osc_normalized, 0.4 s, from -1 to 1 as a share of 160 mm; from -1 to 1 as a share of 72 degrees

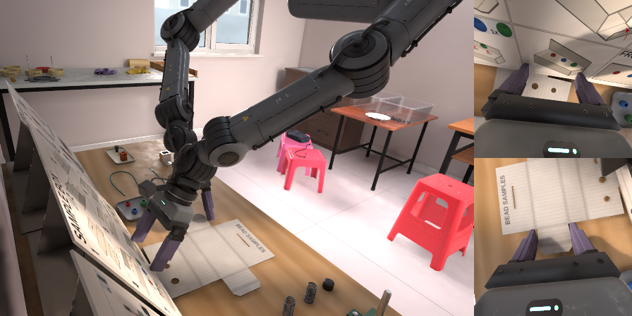R 429 -76 822, 20 59 -78, 96 -26 4, 64. L 588 -45 835, 51 -10 -85, -18 -98 1, 90. Base. Camera 861 403 1285, -70 -59 -41, -68 73 9

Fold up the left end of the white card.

[-0.007, 0.014, -0.001, 0.000, 0.002, -0.005, -0.22, 0.000, 0.000, 0.000, 0.000, 0.000, 0.000, -0.92, 0.000, 0.000, 0.000]
